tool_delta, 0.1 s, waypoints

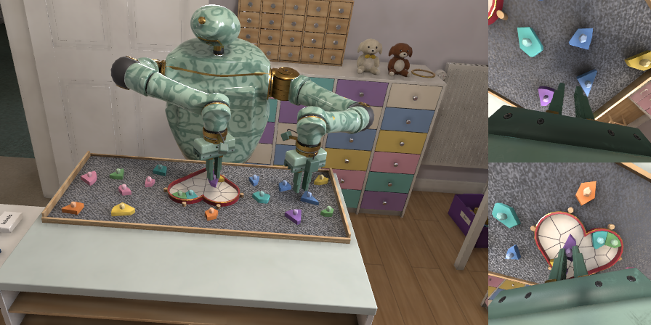R -49 654 1033, 0 100 0, -85 -1 -53, 13. L 209 665 1007, -1 100 0, 90 0 43, 20. Base. Camera 734, 3 51 86, 100 -6 0

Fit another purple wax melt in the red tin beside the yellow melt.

R484460505501500557496 L445546504499499493500 B500499500
